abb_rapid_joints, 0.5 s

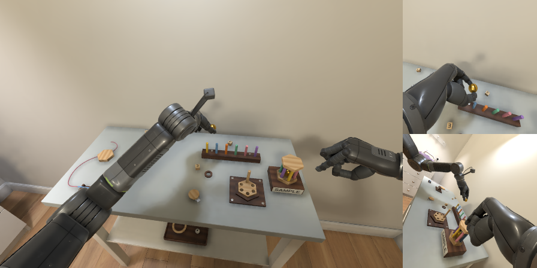R joints 33 59 -13 101 121 -58 -56, 498 -245 151, 26 55 -79, 33 72 61, 0, tips 21 44 80, 17 46 124, 6 44 74, -9 33 67, -22 38 60. L joints 61 19 -42 95 20 -77 89, 660 55 130, 34 -56 -75, -86 -51 0, 11, tips 15 -29 124, 15 -65 126, 6 -43 69, -10 -41 61, -21 -40 56. Torso joints 193. Base. Head 8 31. Camera 158 11 525, 76 12 -64, 14 -99 -2
T_ROB_R: MoveAbsJ [33.5,59.1,-13.3,101.2,121.5,-58.1,-56.3], vmax, fine, tool0;
T_ROB_R: g_MoveTo 0.0;
T_ROB_R: Set_thumb [21.1,44.1,80.2];
T_ROB_R: Set_index [17.4,46.5,124.1];
T_ROB_R: Set_middle [6.0,43.7,74.1];
T_ROB_R: Set_ring [-9.2,33.1,67.2];
T_ROB_R: Set_little [-22.3,38.4,59.8];
T_ROB_L: MoveAbsJ [61.2,18.7,-41.9,94.6,20.4,-76.6,89.3], vmax, fine, tool0;
T_ROB_L: g_MoveTo 10.7;
T_ROB_L: Set_thumb [15.0,-28.8,124.5];
T_ROB_L: Set_index [15.0,-65.4,125.7];
T_ROB_L: Set_middle [6.3,-43.5,68.6];
T_ROB_L: Set_ring [-9.6,-40.8,61.3];
T_ROB_L: Set_little [-20.9,-39.6,55.6];
Set_torso [192.6];
Set_base [0.0,0.0,0.0];
Set_head [7.9,31.5];

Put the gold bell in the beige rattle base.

T_ROB_R: MoveAbsJ [34.5,57.8,-16.8,105.8,116.3,-53.4,-51.5], vmax, fine, tool0;
T_ROB_R: Set_thumb [21.2,44.1,80.7];
T_ROB_R: Set_index [17.7,46.6,124.5];
T_ROB_R: Set_middle [6.0,43.7,74.8];
T_ROB_R: Set_ring [-9.8,32.7,67.0];
T_ROB_R: Set_little [-22.3,38.4,59.7];
T_ROB_L: MoveAbsJ [56.5,12.4,-48.5,110.7,8.9,-94.1,100.3], vmax, fine, tool0;
T_ROB_L: g_MoveTo 0.0;
T_ROB_L: Set_thumb [15.2,-33.9,123.5];
T_ROB_L: Set_index [15.4,-60.8,124.7];
T_ROB_L: Set_middle [6.2,-43.4,69.1];
T_ROB_L: Set_ring [-9.7,-41.0,61.1];
T_ROB_L: Set_little [-21.4,-39.5,56.4];
